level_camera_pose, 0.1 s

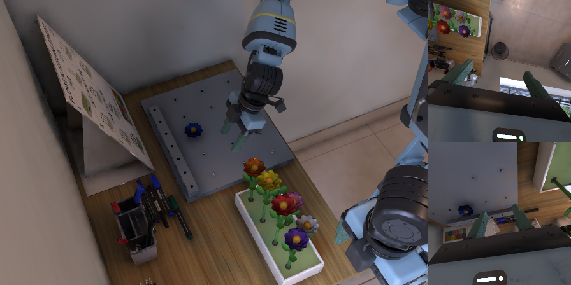R 38 1046 757, -35 92 -16, 41 0 -91, 54. L 220 712 269, 0 100 0, 42 0 -91, 110. Base. Camera 1178, -1 81 58, 100 1 0
R509761439465592484541500409054 L555678317500600500542500409110 B500500500

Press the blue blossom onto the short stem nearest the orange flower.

R501765448464592484541500409054
